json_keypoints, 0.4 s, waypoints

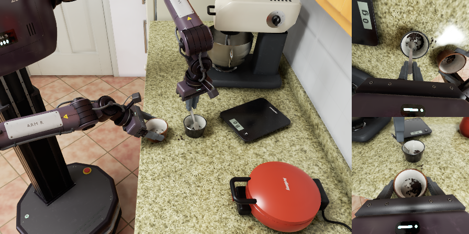R 453 226 35, 43 66 -62, 84 -54 0, 83. L 507 349 88, -13 9 -99, -34 -94 -4, 11. Camera 962 -299 762, -46 57 -68, 77 64 2
{"right": {"points": [401.3, 146.9, 108.7, 409.5, 254.2, 34.8, 495.9, 198.2, 34.8]}, "left": {"points": [522.6, 338.5, 206.5, 501.6, 334.8, 87.4, 512.2, 364.0, 88.7]}}

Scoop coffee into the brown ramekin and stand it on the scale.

{"right": {"points": [401.3, 146.2, 108.8, 414.9, 250.2, 35.1, 490.5, 201.3, 35.1]}, "left": {"points": [538.3, 341.4, 207.3, 507.4, 337.1, 91.0, 511.1, 356.9, 91.1]}}
